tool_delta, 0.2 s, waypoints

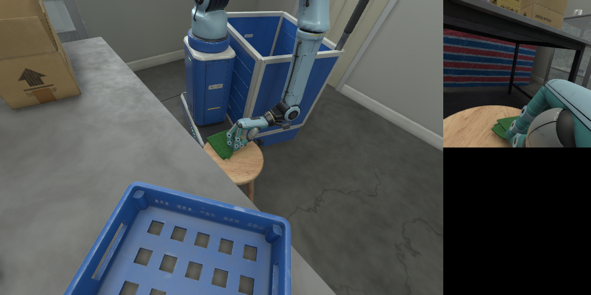R 124 636 540, -37 82 -44, -93 -36 10, 0, tips 13 56 146, 24 60 149, 5 73 148, -14 64 142, -33 69 129. Camera 1068, 7 76 64, 100 -10 0

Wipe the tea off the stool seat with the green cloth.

R531515525500500500500t508529485i499479490m500494497r500500500l500500500
